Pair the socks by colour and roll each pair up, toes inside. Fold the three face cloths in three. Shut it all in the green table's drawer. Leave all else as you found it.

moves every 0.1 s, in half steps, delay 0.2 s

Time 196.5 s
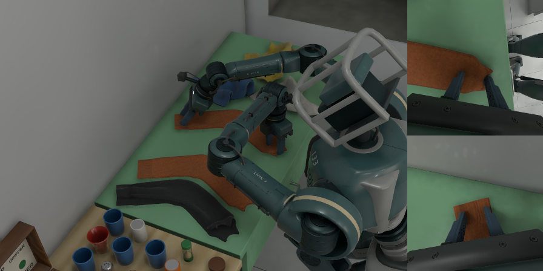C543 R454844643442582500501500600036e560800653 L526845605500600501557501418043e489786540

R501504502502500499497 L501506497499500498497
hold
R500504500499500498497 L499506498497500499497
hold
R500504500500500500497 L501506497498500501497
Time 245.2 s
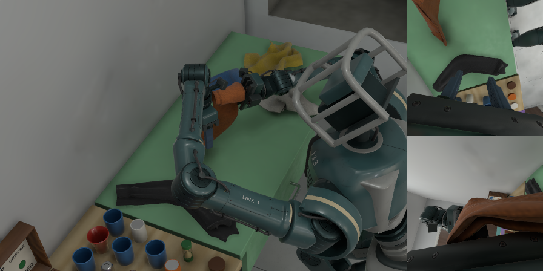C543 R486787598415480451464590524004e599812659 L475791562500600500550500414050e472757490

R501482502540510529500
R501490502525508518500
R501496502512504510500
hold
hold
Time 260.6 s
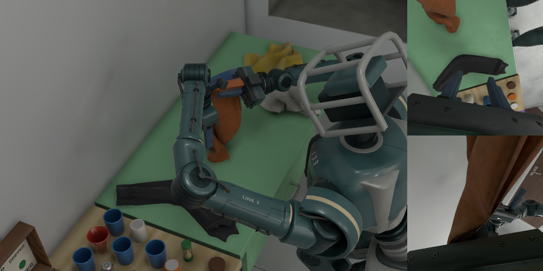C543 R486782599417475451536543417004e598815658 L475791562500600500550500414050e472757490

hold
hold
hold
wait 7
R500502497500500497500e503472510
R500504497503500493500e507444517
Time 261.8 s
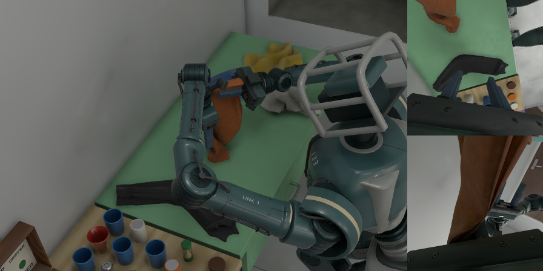C543 R487782599417475451539536415004e597816658 L475791562500600500550500414050e472757490

R502508499506500488500e512426516
R500512500508500484500e512422514
R500514500510500483500e509422509
R499516498512500482500
R500516500511500480500
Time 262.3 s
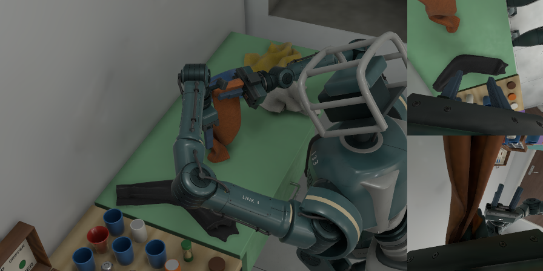C543 R487783598415483450542536417004e599802661 L475792562500600500550500414050e472757490

R502516499511500480500
R500516497512500479500
R500518497514500478500
R502518499514500478500
R503518500512500479500
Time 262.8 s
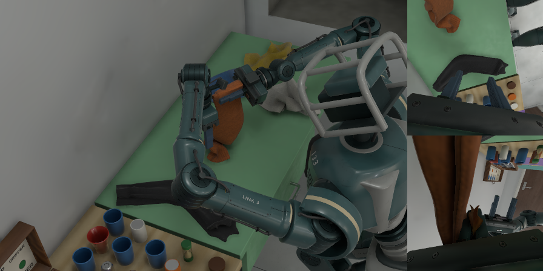C543 R487788598414504449549537421004e600781660 L475791562500600500550500414050e472757490

R501516502512500479500
R500516500512500479500
R502514499511500485500
R502510499507500490500
R502504499503500493500
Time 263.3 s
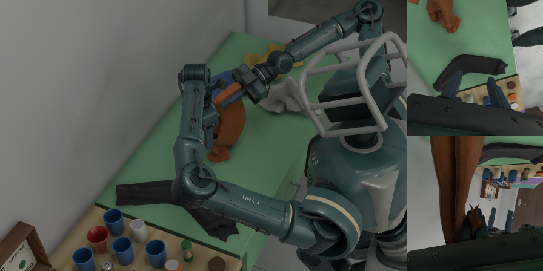C543 R487793598417527451556535425004e600765656 L475791562500600500550500414050e472757490

hold
R500500500
hold
hold
hold
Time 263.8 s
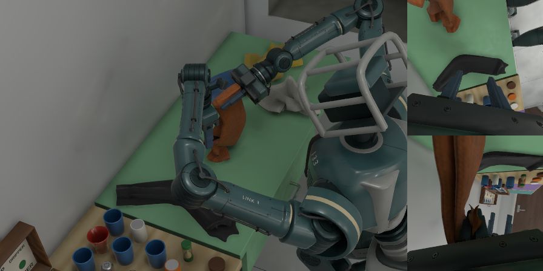C543 R487794598419533452558534426004e599761655 L475791562500600500550500414050e472757490

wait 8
R500500500505498504500
R500500500512494506500
R502500499521490512500
R500500500530488518500
R500500500541484523500
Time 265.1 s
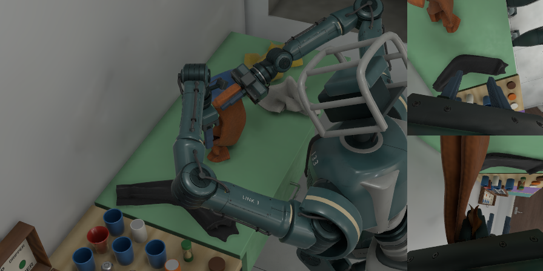C543 R487794598419533452558541430004e599762655 L475791562500600500550500414050e472757490

R500500500550480528500e500506503
R500500500555478532500
R499500498556478534500
R500500500556476534500
R500500500558476533500
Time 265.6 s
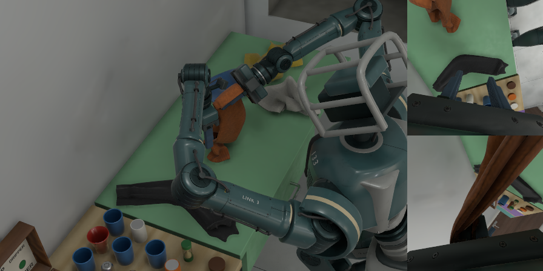C543 R487794598419533452552579467004e599764656 L475791562500600500550500414050e472757490

R501500502558478533500
R502500499556476534500 L499500498
R500500500556476534500
R498500501556478534500
R499500498558478533500e498504501
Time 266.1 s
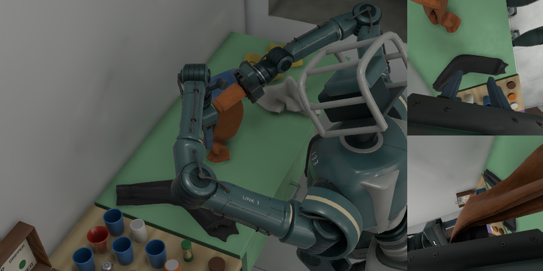C543 R487794597419533452524594525004e599770658 L475791562500600500550500414050e472757490

R502500499558476533500
R500500500559476534500
R500500500556476534500
R500500500556476534500e501504502
R500500500558478533500
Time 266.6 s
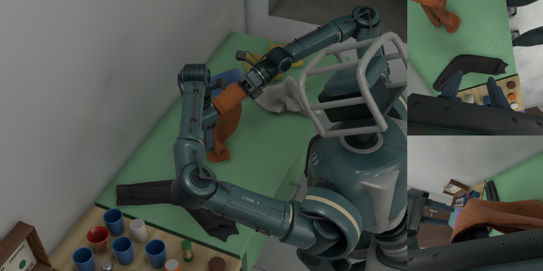C543 R487794598419533452486568572004e599773659 L475791562500600500550500414050e472757490

R500500500558478533500
R500500500552478532500
R500500500544482528500
R500500500537486521500
R500500500525490514500 L500500500
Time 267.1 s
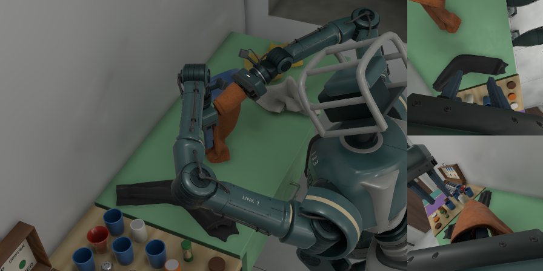C543 R487794597418533452455517588004e598775659 L475792562500600500550500414050e472757490

R500500500514494510500
hold
hold
hold
hold
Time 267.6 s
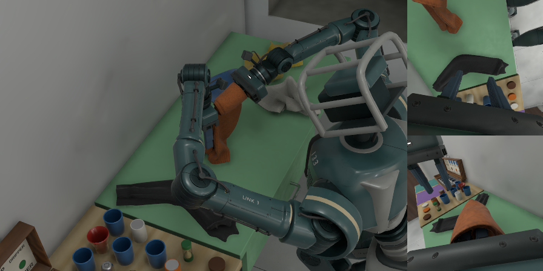C543 R487794597418533453449497586004e598776659 L475792562500600500550500414050e472757490

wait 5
R500500500508496504500
R500500500516492508500
R498500501529488516500
R500500500542484524500
R500500500551480530500e500500500
R501500502555478532500
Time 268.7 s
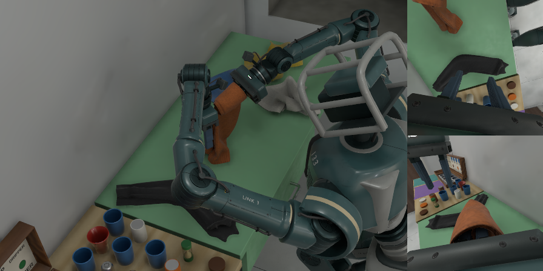C543 R487794597419533452445484582004e598777660 L475792562500600500550500414050e472757490

R500500500556478534500
R500500500556476534500
R500500500558476533500
R500500500559478534500e500500500
R500500500556478534500
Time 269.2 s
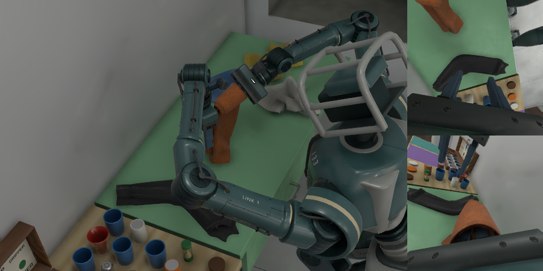C543 R487794597419533452444432548004e598778660 L475792562500600500550500414050e472757490

R500500500556476534500
R500500500558476533500
R500498500558476533500
R500500500552478532500
R500500500545482529500e502498499
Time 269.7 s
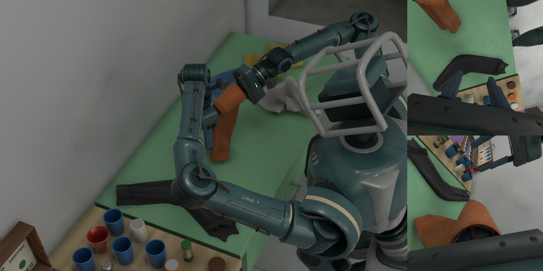C543 R487794597419533452467406492004e598780660 L475792562500600500550500414050e472757490

R500500500534486520500
R500500500521492512500
R500500500512496506500
R500500500504498502500
hold
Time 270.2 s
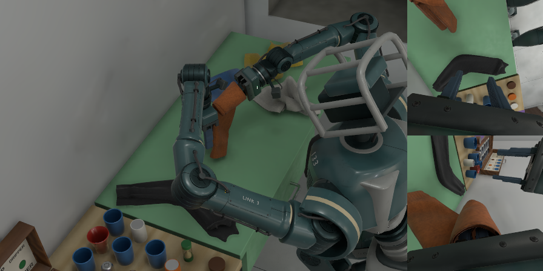C543 R487794597419533452491411454004e598780660 L475791562500600500550500414050e472757490

hold
hold
hold
hold
hold
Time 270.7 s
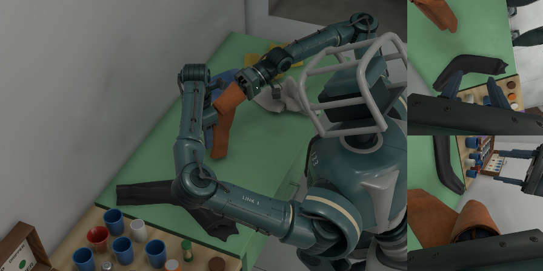C543 R487794597419533452492412453004e598780660 L475792562500600500550500414050e472757490

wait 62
R500500500502500503500
R500498500506498505500
R500496500511496509500
R500494500515494514500
R500494500518492519500
R498492501522492521500
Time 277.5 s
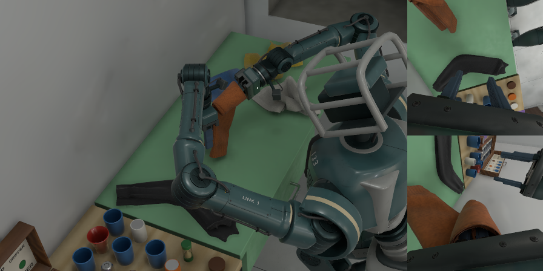C543 R487794597418531452498415447004e598780660 L475792562500600500550500414050e472757490

R498492501525492521500
R500492500523490523500
R500492500523490523500
R498490501523492523500
R498490501522492524500
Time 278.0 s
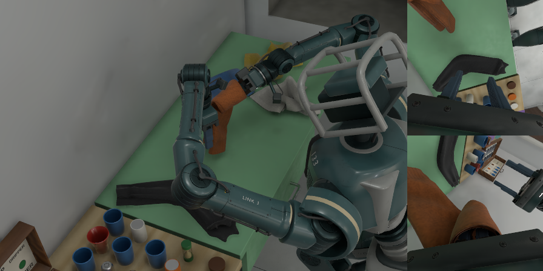C543 R487791598416525451519430432004e599782660 L475792562500600500550500414050e472757490

R500490500520494528500
R498488501518496529500e507498500
R498488501518496529500e504498499
R500488503518496529500
R501490502517498527500
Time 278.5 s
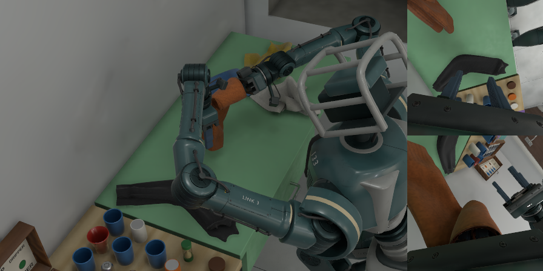C543 R487788598414513450538452421004e600783660 L475791562500600500550500414050e472757490

R500490500515498524500
R500492500512498521500
R500494500510498515500
R500496500506498508500
hold
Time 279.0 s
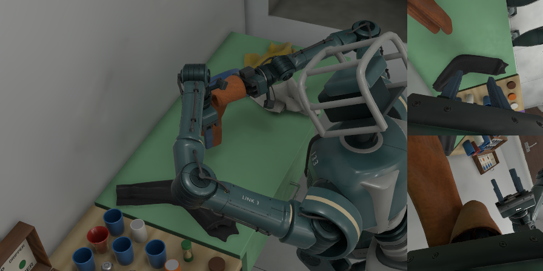C543 R487786598414501449549473417004e601788661 L475792562500600500550500414050e472757490

hold
hold
hold
R500500500
hold
